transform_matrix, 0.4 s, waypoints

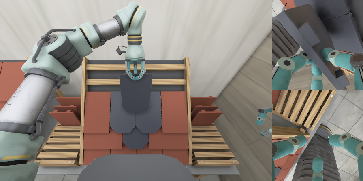R 290 -519 1169, 0 0 -100, -100 0 0, 41, tips 0 -28 146, 25 14 147, -25 14 147. L 509 2 1266, -20 -1 -98, 98 -1 -20, 5, tips 0 17 146, 3 -5 145, -7 -5 143. Base. Head 0 42. Camera 111 -3 1541, 74 0 -67, 0 -100 0
right matrix: 0.002 -1.000 -0.004 0.290 -1.000 -0.002 0.000 -0.519 0.000 0.004 -1.000 1.169; gripper: 0.041; thumb: 0.000 -0.028 0.146; index: 0.025 0.014 0.147; middle: -0.025 0.014 0.147
left matrix: 0.003 0.981 -0.196 0.509 1.000 -0.006 -0.013 0.002 -0.014 -0.196 -0.980 1.266; gripper: 0.005; thumb: 0.000 0.017 0.146; index: 0.003 -0.005 0.145; middle: -0.007 -0.005 0.143
base: 0.000 0.000 0.000
head: 0.002 0.734

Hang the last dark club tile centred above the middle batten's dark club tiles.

right matrix: 0.002 -1.000 -0.004 0.290 -1.000 -0.002 0.000 -0.520 0.000 0.004 -1.000 1.169; thumb: 0.000 -0.029 0.147
left matrix: 0.005 0.993 -0.119 0.569 1.000 -0.008 -0.017 0.002 -0.018 -0.119 -0.993 1.241; gripper: 0.024; thumb: 0.000 -0.008 0.131; index: -0.025 0.015 0.117; middle: 0.019 0.011 0.120
head: 0.003 0.734
